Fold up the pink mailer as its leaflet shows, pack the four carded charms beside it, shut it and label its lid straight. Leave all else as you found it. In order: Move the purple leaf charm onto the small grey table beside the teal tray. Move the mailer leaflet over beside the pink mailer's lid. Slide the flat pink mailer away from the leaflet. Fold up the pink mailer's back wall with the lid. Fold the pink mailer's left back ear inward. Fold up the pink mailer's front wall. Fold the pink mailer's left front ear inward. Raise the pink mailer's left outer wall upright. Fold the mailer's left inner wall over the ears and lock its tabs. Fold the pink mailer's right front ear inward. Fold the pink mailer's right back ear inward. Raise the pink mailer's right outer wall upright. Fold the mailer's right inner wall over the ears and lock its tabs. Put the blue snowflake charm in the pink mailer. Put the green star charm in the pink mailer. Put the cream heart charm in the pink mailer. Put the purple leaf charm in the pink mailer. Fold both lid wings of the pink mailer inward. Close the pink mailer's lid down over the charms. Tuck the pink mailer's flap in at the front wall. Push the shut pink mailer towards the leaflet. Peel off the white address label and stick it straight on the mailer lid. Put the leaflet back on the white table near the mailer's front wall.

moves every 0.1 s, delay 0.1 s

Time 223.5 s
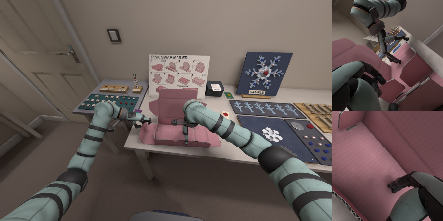C545 R522626327498589455506545589080t514493602i518588604m504588605e583589284 L469619341537593504408537491024t513485589i513432592m505464563e415611275

R501509498 L477510502501501500500
Rt499501500 L483508500503503493500t499502501
L489506499505504488500
L493505499506505486500
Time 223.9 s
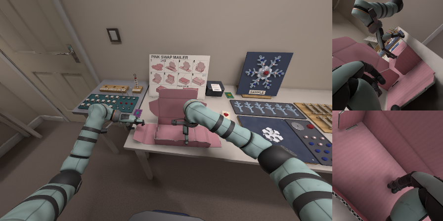C545 R523626327498589455506545589080t514493602i518588604m504588605e583589284 L460623341540591505409540494028t514488590i513432592m505464563e411611272

L495504500504504489500
L498502500502502495500
hold
hold
